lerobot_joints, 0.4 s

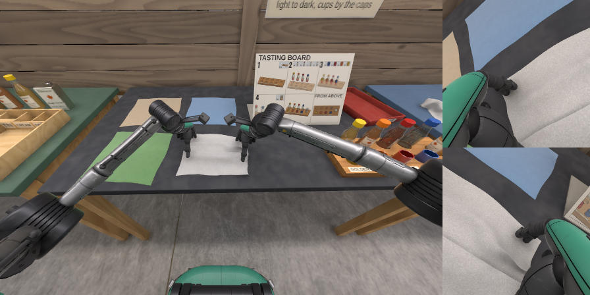R joints 70 41 -71 103 -134 70 -117, 548 -77 22, -10 16 -98, 99 3 -10, 96, tips 15 -12 123, 24 106 124, 6 106 125, -10 40 66, -21 39 60. L joints 50 31 -42 100 31 -84 41, 569 124 20, -9 -5 -99, -100 3 9, 96, tips 15 12 123, 24 -106 124, 6 -106 125, -10 -40 67, -21 -39 60. Torso joints 219. Base. Head 0 38. Camera 151 0 449, 68 0 -73, 0 -100 0
{"right_j1.pos": 70.0, "right_j2.pos": 40.8, "right_j3.pos": -71.0, "right_j4.pos": 103.4, "right_j5.pos": -133.8, "right_j6.pos": 70.4, "right_j7.pos": -116.7, "right_grip.pos": 100, "right_thumb_x.pos": 14.6, "right_thumb_y.pos": -11.9, "right_thumb_z.pos": 122.8, "right_index_x.pos": 23.6, "right_index_y.pos": 105.6, "right_index_z.pos": 124.4, "right_middle_x.pos": 6.3, "right_middle_y.pos": 106.3, "right_middle_z.pos": 125.4, "right_ring_x.pos": -9.6, "right_ring_y.pos": 40.2, "right_ring_z.pos": 66.1, "right_little_x.pos": -20.9, "right_little_y.pos": 39.0, "right_little_z.pos": 59.5, "left_j1.pos": 49.6, "left_j2.pos": 31.0, "left_j3.pos": -42.3, "left_j4.pos": 100.0, "left_j5.pos": 31.0, "left_j6.pos": -83.5, "left_j7.pos": 41.5, "left_grip.pos": 100, "left_thumb_x.pos": 14.7, "left_thumb_y.pos": 12.4, "left_thumb_z.pos": 122.8, "left_index_x.pos": 23.7, "left_index_y.pos": -105.6, "left_index_z.pos": 124.4, "left_middle_x.pos": 6.3, "left_middle_y.pos": -105.8, "left_middle_z.pos": 125.1, "left_ring_x.pos": -10.0, "left_ring_y.pos": -40.2, "left_ring_z.pos": 66.5, "left_little_x.pos": -21.2, "left_little_y.pos": -39.0, "left_little_z.pos": 60.0, "t1.pos": 219.3, "forward.pos": 0.0, "left.pos": 0.0, "turn_left.pos": 0.0, "pan.pos": 0.0, "tilt.pos": 38.1}

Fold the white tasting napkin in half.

{"right_j1.pos": 70.8, "right_j2.pos": 38.5, "right_j3.pos": -71.1, "right_j4.pos": 98.4, "right_j5.pos": -132.7, "right_j6.pos": 69.2, "right_j7.pos": -119.2, "right_grip.pos": 100, "right_thumb_x.pos": 14.6, "right_thumb_y.pos": -12.2, "right_thumb_z.pos": 122.7, "right_index_x.pos": 23.5, "right_index_y.pos": 105.6, "right_index_z.pos": 124.5, "right_middle_x.pos": 6.3, "right_middle_y.pos": 106.7, "right_middle_z.pos": 125.5, "right_ring_x.pos": -9.7, "right_ring_y.pos": 39.6, "right_ring_z.pos": 66.2, "right_little_x.pos": -20.7, "right_little_y.pos": 39.0, "right_little_z.pos": 59.6, "left_j1.pos": 50.9, "left_j2.pos": 29.6, "left_j3.pos": -42.5, "left_j4.pos": 96.4, "left_j5.pos": 31.3, "left_j6.pos": -82.6, "left_j7.pos": 40.1, "left_grip.pos": 100, "left_thumb_x.pos": 14.8, "left_thumb_y.pos": 11.8, "left_thumb_z.pos": 123.5, "left_index_x.pos": 23.7, "left_index_y.pos": -105.8, "left_index_z.pos": 124.4, "left_middle_x.pos": 6.3, "left_middle_y.pos": -106.2, "left_middle_z.pos": 125.2, "left_ring_x.pos": -10.1, "left_ring_y.pos": -40.2, "left_ring_z.pos": 66.0, "left_little_x.pos": -20.9, "left_little_y.pos": -39.0, "left_little_z.pos": 60.2, "t1.pos": 218.8, "forward.pos": 0.0, "left.pos": 0.0, "turn_left.pos": 0.0, "pan.pos": 0.1, "tilt.pos": 38.1}
